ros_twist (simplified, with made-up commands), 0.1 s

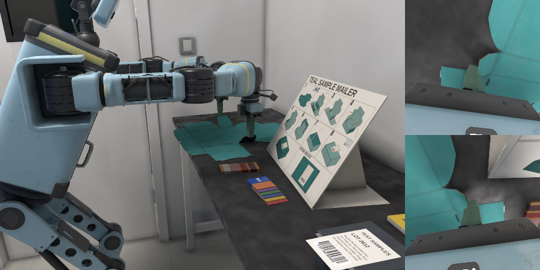R 646 -78 884, 0 -1 -100, -1 -100 1, 0. L 645 267 884, 0 -1 -100, -1 -100 1, 0. Base. Camera 186 -1105 1235, 25 92 -30, 96 -27 -5

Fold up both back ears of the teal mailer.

right_twist: {linear: {x: -0.001, y: -0.050, z: -0.049}, angular: {x: 0.10, y: 0.00, z: 0.00}}
right_gripper: {position: 0.000}
left_twist: {linear: {x: 0.000, y: 0.051, z: -0.054}, angular: {x: -0.06, y: 0.00, z: 0.01}}
left_gripper: {position: 0.000}
cmd_vel: {linear: {x: 0.000, y: 0.000}, angular: {z: 0.00}}
